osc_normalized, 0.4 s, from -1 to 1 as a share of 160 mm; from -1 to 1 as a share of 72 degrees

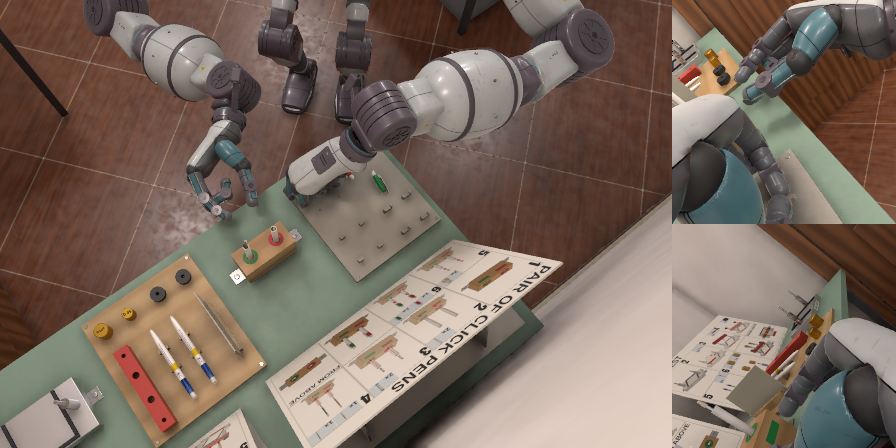R 797 -12 853, 74 67 -5, 67 -74 0, 17, tips 21 32 154, 23 84 155, 9 54 93. L 729 118 808, 0 1 -100, -61 80 0, 0, tips 24 -48 133, 28 -65 135, 9 -55 82. Base. Camera 1156 226 1838, -34 -5 -94, -17 99 0

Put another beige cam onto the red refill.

[0.000, 0.000, 0.000, 0.000, 0.000, 0.000, 0.72, 0.000, 0.000, 0.000, 0.000, 0.000, 0.000, 0.000, 0.000, 0.000, 0.000, 0.001, 0.032, 0.000, 0.000, 0.000, 1.00, 0.000, 0.000, 0.000, 0.000, 0.000, 0.000, 0.000, 0.000, 0.013, 0.000, 0.000, 0.000]
